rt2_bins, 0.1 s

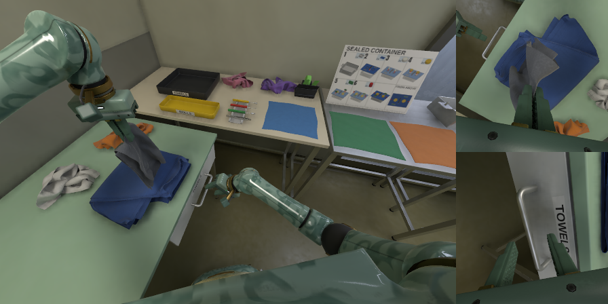R 450 0 755, 30 64 -71, 30 64 71, 44. L 483 205 1081, 0 2 -100, 1 100 2, 3. Base. Head -10 50. Camera 141 -13 1371, 63 -11 -77, -17 -98 0

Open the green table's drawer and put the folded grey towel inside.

0 129 129 126 128 128 128 154 128 128 128 128 128 128 244 128 128 128 128 128
